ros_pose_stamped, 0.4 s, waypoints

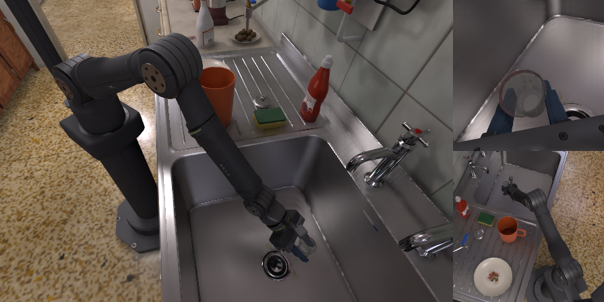R 818 77 96, 77 8 -64, 6 -100 -5, 39. Camera 749 -236 802, -38 52 -77, 80 60 1
pose: {position: {x: 0.8176, y: 0.0773, z: 0.0964}, orientation: {x: -0.905, y: -0.018, z: -0.425, w: 0.034}}
gripper: {position: 0.0392}

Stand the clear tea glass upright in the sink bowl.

pose: {position: {x: 0.8258, y: 0.0886, z: 0.0607}, orientation: {x: -0.906, y: -0.048, z: -0.419, w: 0.023}}
gripper: {position: 0.0000}
